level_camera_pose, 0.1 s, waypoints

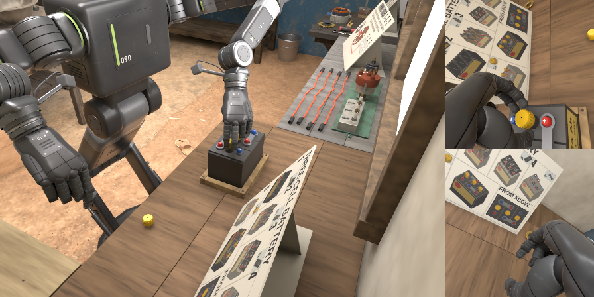R -259 433 422, 0 100 0, 81 0 -59, 20, tips 15 22 124, 15 72 126, 6 44 74, -10 41 66, -21 39 59. L 28 518 720, 0 100 1, -4 -1 100, 31, tips 15 -24 124, 24 -70 126, 6 -70 125, -10 -40 66, -21 -39 59. Base. Camera 671, 1 61 80, 100 -2 0
R435608356500600500581500441020t500500500i500500500m500500500r500500500l500500500 L507629430500600501496499600031t500500500i500500500m500500500r500500500l500500500 B500500500

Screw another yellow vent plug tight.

R435608356500600500582500442020i500499500r500500499 L507629430500600500457500590031l500499499
